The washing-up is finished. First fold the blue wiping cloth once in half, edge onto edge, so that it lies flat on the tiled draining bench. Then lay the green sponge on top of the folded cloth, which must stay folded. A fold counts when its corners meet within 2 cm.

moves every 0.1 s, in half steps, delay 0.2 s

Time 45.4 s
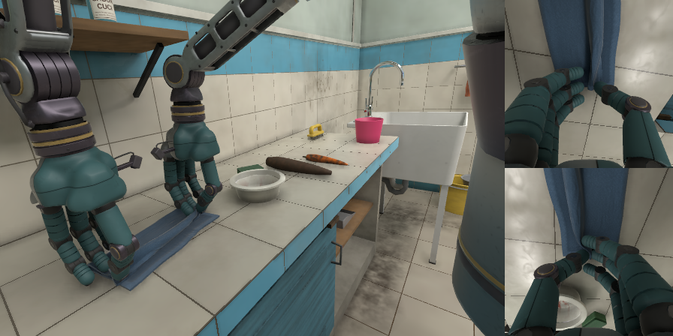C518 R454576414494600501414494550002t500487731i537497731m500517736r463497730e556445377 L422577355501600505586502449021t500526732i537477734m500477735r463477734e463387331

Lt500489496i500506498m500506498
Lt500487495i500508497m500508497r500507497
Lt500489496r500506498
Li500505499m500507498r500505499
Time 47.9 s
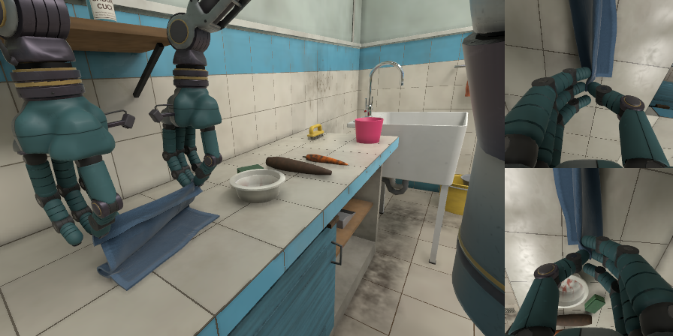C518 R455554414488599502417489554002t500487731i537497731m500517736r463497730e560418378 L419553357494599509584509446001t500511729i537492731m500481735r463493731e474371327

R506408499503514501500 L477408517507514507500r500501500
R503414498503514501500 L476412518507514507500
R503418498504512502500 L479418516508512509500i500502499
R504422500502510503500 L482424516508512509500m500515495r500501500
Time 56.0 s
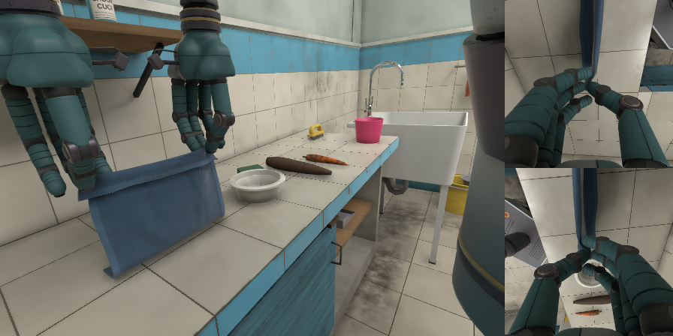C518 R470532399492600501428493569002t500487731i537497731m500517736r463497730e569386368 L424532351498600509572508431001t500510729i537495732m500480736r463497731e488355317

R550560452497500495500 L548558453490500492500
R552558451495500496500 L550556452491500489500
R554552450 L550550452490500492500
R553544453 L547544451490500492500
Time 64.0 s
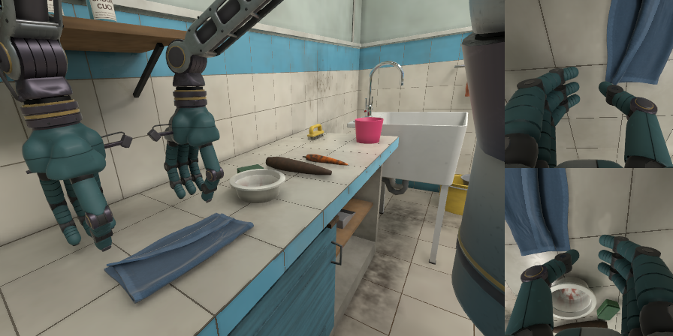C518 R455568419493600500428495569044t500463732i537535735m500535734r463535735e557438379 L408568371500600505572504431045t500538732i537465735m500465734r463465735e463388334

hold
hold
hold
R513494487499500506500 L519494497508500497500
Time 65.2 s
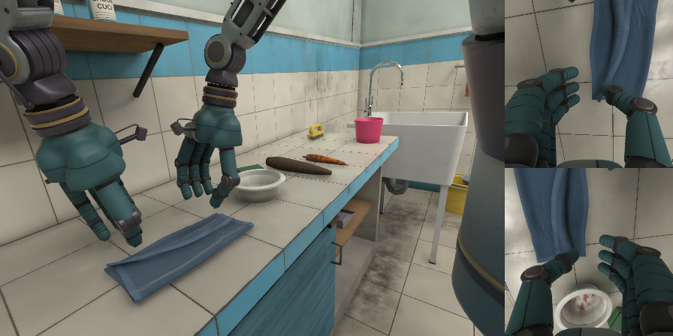C518 R464566406472596497429482568044t500462732i537535735m500535734r463535735e566408384 L426567370507596527571515431045t500538732i537465735m500465734r463465735e464384317

R530518453491496513500 L570516499521502496500
R516526469 L543522501512502497500
R507526489 L522524501
R501524494 L511524503
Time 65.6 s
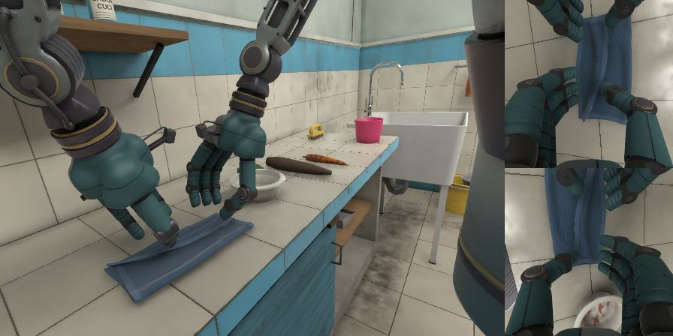C518 R472569395461592492430476567044t500462732i537535735m500535734r463535735e574401393 L442569371509590542570524433045t500538732i537465735m500465734r463465735e464388298

R500518500 L506518501
R497506507 L497506507
R491496515 L489498512
R485496521 L483494518
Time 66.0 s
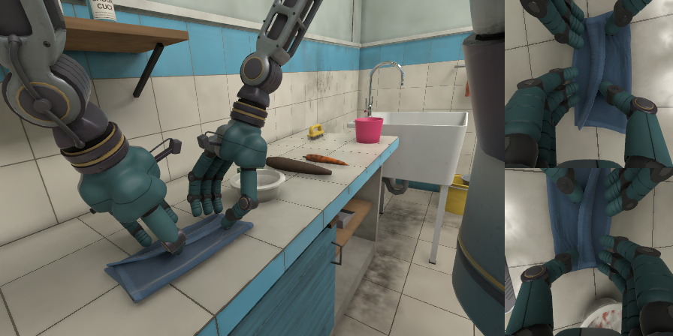C518 R471574394461592490430477568044t500462732i537535735m500535734r463535735e574406395 L443574372510590543570525432045t500538732i537465735m500465734r463465735e462394295

R482498523 L481496519
R480498524501500502500 L479496520
R479494527 L478496521
R479494530502500503500 L478496521
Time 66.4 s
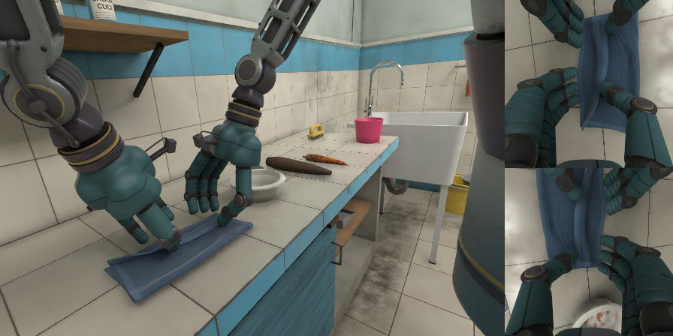C518 R467574399462592490430478567045t500462732i537535735m500535734r463535735e573409396 L439574376510590543570524432045t500538732i537465735m500465734r463465735e461395299

R477494531 L476496522501500502500
R479496530502500503500 L475496520
R478496528 L478494521501498502500
R479496527502500503500 L479494520
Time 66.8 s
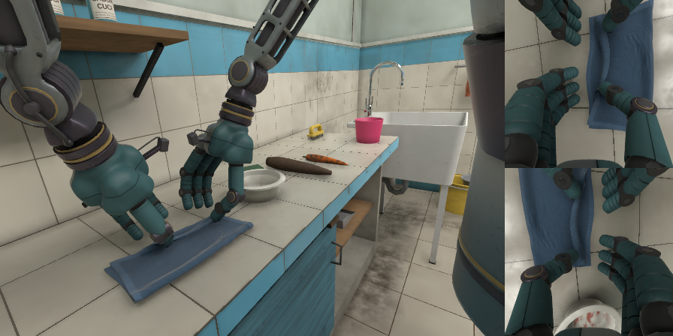C518 R463574405461592490430477567045t500462732i537535735m500535734r463535735e573413398 L435574380511590543570524432045t500538732i537465735m500465734r463465735e460396302

R481496526 L481496519502500503500
R482494523504502502500 L480496517
R482494521 L483496515
R485496514502500503500 L484494512499498503500
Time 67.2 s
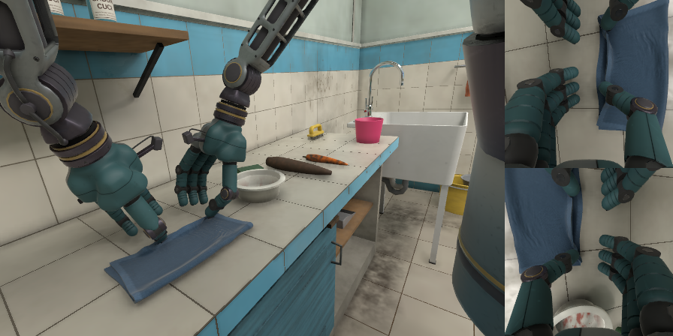C518 R458574411460591491430476567045t500462732i537535735m500535734r463535735e573417399 L430574384510589544569525433045t500538732i537465735m500465734r463465735e459397305

R490494514 L490492511
R492482510 L495482510
R493466507 L494470506
R495456503 L495458503499500503500
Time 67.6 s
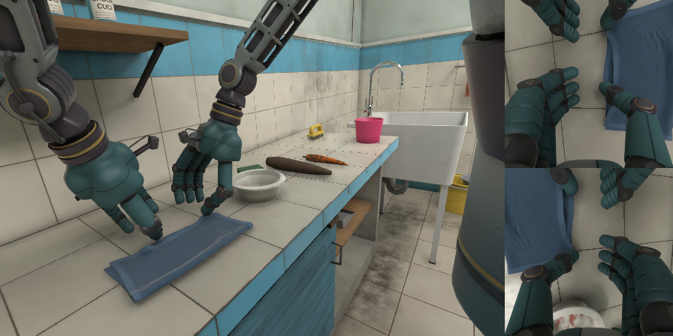C518 R455573415459591492430474567045t500462732i537535735m500535734r463535735e572420399 L427573387509590544570526433045t500538732i537465735m500465734r463465735e458397309

R497458502 L497458502
R500472500 L501472502498500501500
hold
R502498499
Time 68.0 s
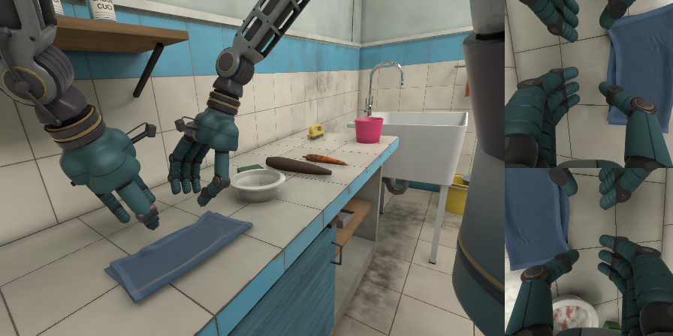C518 R453566416459591492430474567045t500462732i537535735m500535734r463535735e573415399 L426566388507590543569526433045t500538732i537465735m500465734r463465735e461391310

hold
hold
hold
hold
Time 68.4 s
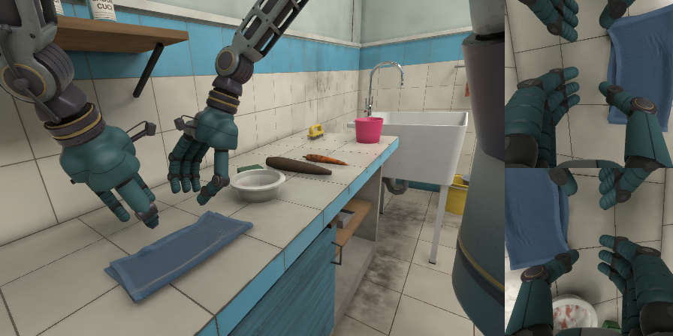C518 R453567416459591492430474567045t500462732i537535735m500535734r463535735e573416399 L426566388508590543569526433045t500538732i537465735m500465734r463465735e461391311

R500496500
hold
hold
hold
R509498487499500498500 L497490492
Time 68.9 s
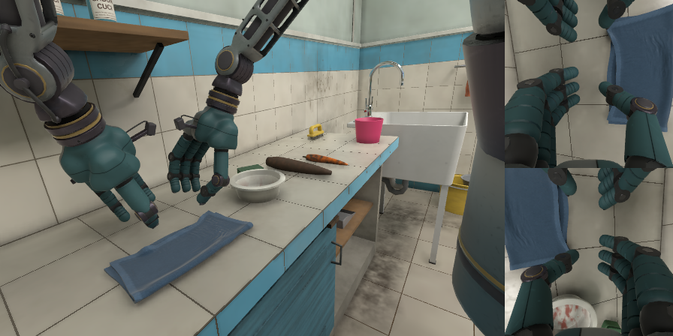C518 R453566416459591492430474567045t500462732i537535735m500535734r463535735e573416399 L426566388508590543569526433045t500538732i537465735m500465734r463465735e461391311

R514500477497500495500 L491484486498498501500
R522502460494500490500 L481474477498498504500
R527504450489502486500 L476468473496498505500
R530510443487502482500 L476468473
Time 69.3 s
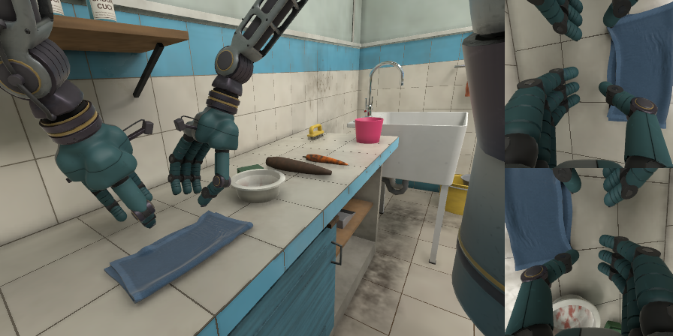C518 R455567413461591491430477567045t500462732i537535735m500535734r463535735e573415398 L424565387507590542570526433045t500538732i537465735m500465734r463465735e461390310

R530514446486500481500 L486476481
R524512456489500486500 L494488490
R517506470492500491500
R511502484
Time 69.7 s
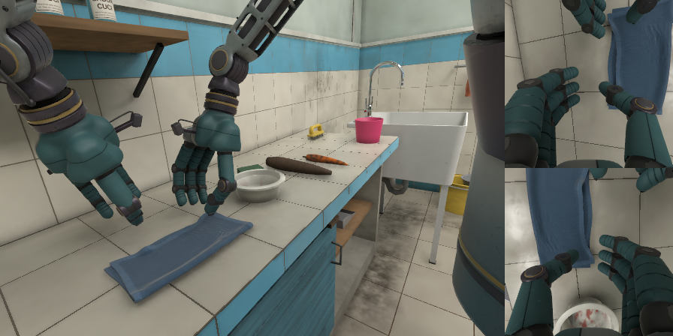C518 R461570402472594483428491569045t500462732i537535735m500535734r463535735e570416395 L420560382505591541570526433045t500538732i537465735m500465734r463465735e464386310

hold
hold
hold
hold
hold
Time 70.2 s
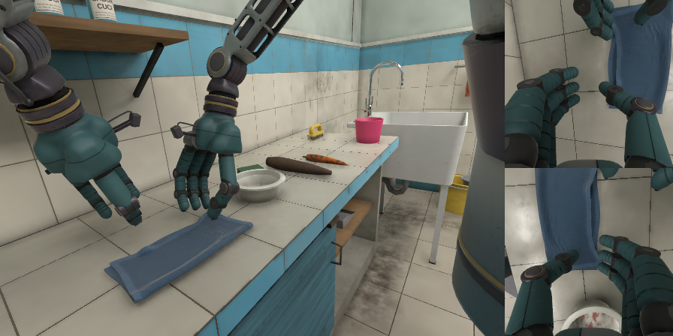C518 R462571399474595480428495569045t500462732i537535735m500535734r463535735e569417394 L420560382505591541570526433045t500538732i537465735m500465734r463465735e464386310

hold
L503498501
R502498499
hold
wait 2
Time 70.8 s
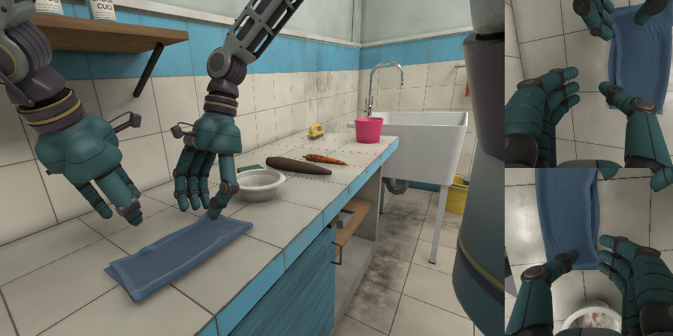C518 R462571399474595480428495569045t500462732i537535735m500535734r463535735e570417395 L420560382505591541570526433045t500538732i537465735m500465734r463465735e464386310

R502502499499500498500
R502510499496498498500
R500516500495498496500
R498514501495500496500
R501510497
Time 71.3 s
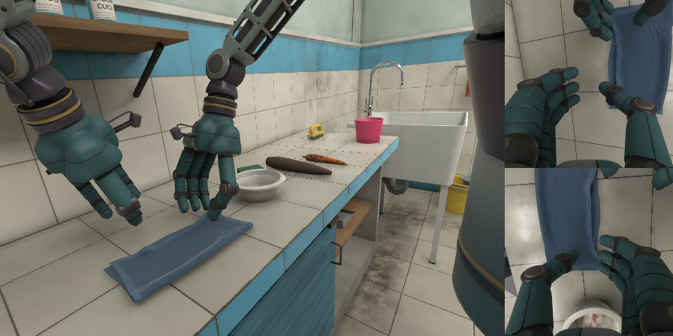C518 R462573399476595478428497569045t500462732i537535735m500535734r463535735e569422395 L420560382505591541570526433045t500538732i537465735m500465734r463465735e464386310

R503504498
R507500500
R509498504
R511498507
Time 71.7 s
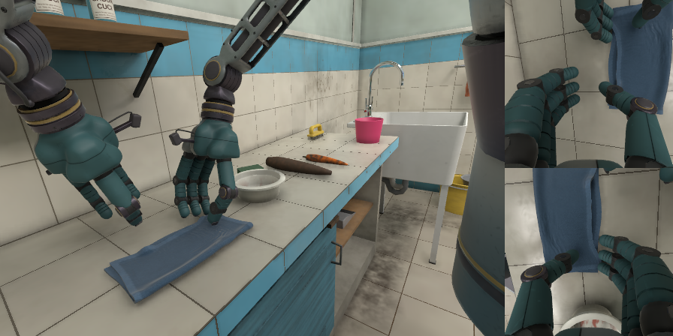C518 R462575400477595477428500569045t500462732i537535735m500535734r463535734e568425395 L420560382505591541570526433045t500538732i537465735m500465734r463465735e464386310

R513496509
R513496509
R513496506
R509496504
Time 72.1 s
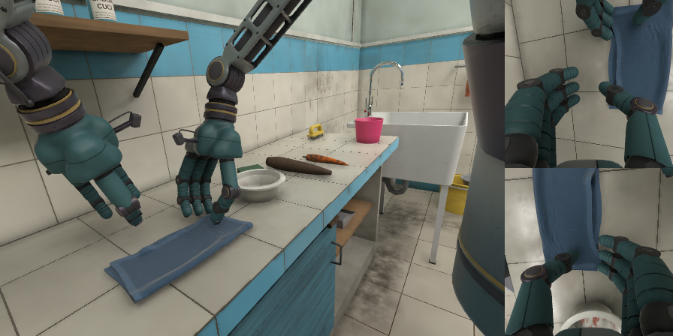C518 R464575401477595477428499569045t500462732i537535735m500535734r463535734e569424397 L420560382505591541570526433045t500538732i537465735m500465734r463465735e464386310

R507490503
R503478501
R502462499
R497446499
